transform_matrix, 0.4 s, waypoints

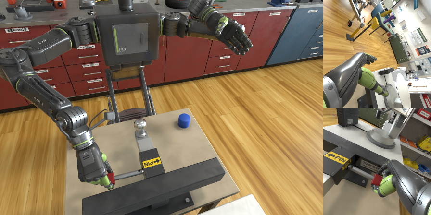R 643 -203 857, 9 28 -96, 100 -3 8, 19, tips 15 25 124, 14 73 125, 6 45 63, -10 43 56, -22 42 51. L 472 258 1191, 92 -37 -10, -32 -89 33, 96, tips 15 12 123, 21 -106 124, 4 -106 125, -13 -107 122, -28 -104 102. Base. Camera 922 -156 1427, -66 27 -70, 33 94 5
right matrix: 0.006 0.996 0.089 0.643 0.960 -0.030 0.277 -0.203 0.279 0.084 -0.957 0.857; gripper: 0.019; thumb: 0.015 0.025 0.124; index: 0.014 0.073 0.125; middle: 0.006 0.045 0.063; ring: -0.010 0.043 0.056; little: -0.022 0.042 0.051
left matrix: 0.215 -0.323 0.921 0.472 0.271 -0.887 -0.374 0.258 0.938 0.330 -0.103 1.191; gripper: 0.096; thumb: 0.015 0.012 0.123; index: 0.021 -0.106 0.124; middle: 0.004 -0.106 0.125; ring: -0.013 -0.107 0.122; little: -0.028 -0.104 0.102
base: 0.000 0.000 0.000

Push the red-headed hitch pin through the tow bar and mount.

right matrix: -0.007 0.996 0.087 0.642 0.959 -0.018 0.284 -0.194 0.285 0.085 -0.955 0.859; gripper: 0.004; thumb: 0.021 0.067 0.104; index: 0.024 0.025 0.101; little: -0.021 0.042 0.051
left matrix: 0.214 -0.324 0.922 0.472 0.273 -0.886 -0.375 0.259 0.938 0.331 -0.101 1.190
base: 0.000 0.000 0.001
